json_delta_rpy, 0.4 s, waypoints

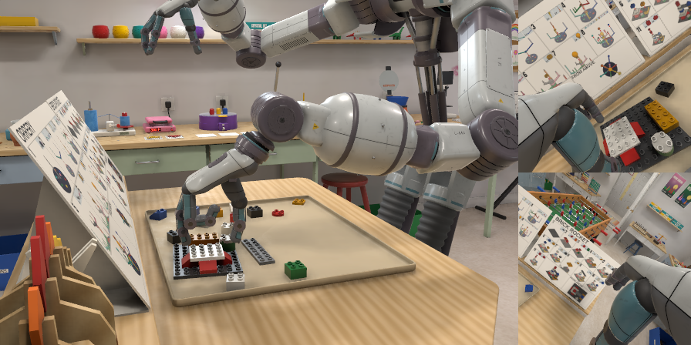R 650 -301 427, 0 0 -100, 100 0 0, 119, tips 21 -14 152, 30 130 154, 6 130 155. L 772 315 75, 0 -2 -100, -96 27 -1, 46, tips 22 -13 153, 22 -105 154, 8 -54 93. Camera 1064 1140 390, -42 -88 -22, -90 43 -1

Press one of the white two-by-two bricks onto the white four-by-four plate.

{"right": {"position": {"x": -0.3, "y": 0.3, "z": -0.1}, "thumb": {"thumb_x": -0.1, "thumb_y": 0.0, "thumb_z": 0.0}, "index": {"index_x": 0.0, "index_y": -0.1, "index_z": 0.0}, "middle": {"middle_x": 0.0, "middle_y": -0.1, "middle_z": 0.0}}, "left": {"position": {"x": -3.4, "y": 25.9, "z": 0.0}, "rotation": {"roll": 0.3, "pitch": 0.3, "yaw": -1.9}, "grip": 0.22, "thumb": {"thumb_x": 0.0, "thumb_y": -11.2, "thumb_z": 0.0}, "index": {"index_x": 0.5, "index_y": 13.8, "index_z": 0.0}, "middle": {"middle_x": 0.0, "middle_y": 0.0, "middle_z": 0.1}}}
